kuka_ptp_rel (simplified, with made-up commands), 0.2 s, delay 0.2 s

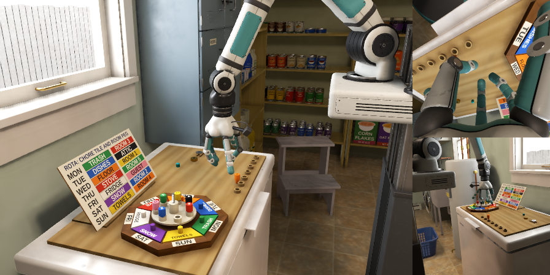R joints -26 38 117 0 25 15, 469 204 127, 0 0 -100, 98 19 0, 32, tips 0 -24 147, 113 -37 129, 14 19 146, -13 19 146, -111 -36 131. Torso joints 861. Base. Camera 162 1226 568, 31 -89 -32, -94 -33 -1

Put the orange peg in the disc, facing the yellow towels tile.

PTP_REL {A1 3.37, A2 2.55, A3 2.12, A4 -1.08, A5 -4.27, A6 -0.86}
